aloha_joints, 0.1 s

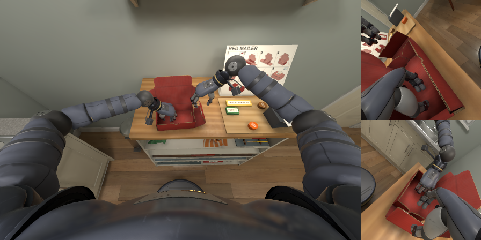R joints 60 38 -59 93 91 -77 -50, 518 -111 1028, 5 -5 -100, -9 99 -5, 45, tips 15 17 124, 24 77 125, 6 77 125, -10 40 66, -21 39 59. L joints 61 37 -85 94 74 -48 -33, 510 75 899, 17 12 -98, -9 99 11, 24, tips 15 -26 125, 23 -64 123, 6 -68 125, -10 -40 66, -22 -39 60. Torso joints 797. Base. Head 0 57. Camera 116 2 1496, 54 0 -84, 0 -100 0
[1.073, 0.638, -1.490, 1.645, 1.287, -0.836, -0.580, 0.25, 0.015, -0.026, 0.125, 0.023, -0.064, 0.123, 0.006, -0.068, 0.125, -0.010, -0.040, 0.066, -0.022, -0.039, 0.060, 1.048, 0.658, -1.029, 1.621, 1.586, -1.348, -0.869, 0.47, 0.015, 0.017, 0.124, 0.024, 0.077, 0.125, 0.006, 0.077, 0.125, -0.010, 0.040, 0.066, -0.021, 0.039, 0.059, 0.797, 0.000, 0.000, 0.000, -0.002, 0.998]

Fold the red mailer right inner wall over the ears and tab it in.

[1.059, 0.618, -1.505, 1.618, 1.271, -0.832, -0.579, 0.44, 0.015, -0.026, 0.125, 0.028, -0.099, 0.125, 0.006, -0.067, 0.126, -0.010, -0.040, 0.066, -0.021, -0.039, 0.060, 0.966, 0.720, -0.942, 1.611, 1.705, -1.289, -0.999, 0.43, 0.015, 0.018, 0.124, 0.024, 0.076, 0.126, 0.006, 0.075, 0.125, -0.010, 0.040, 0.065, -0.021, 0.039, 0.059, 0.796, 0.000, 0.000, 0.000, -0.002, 0.997]
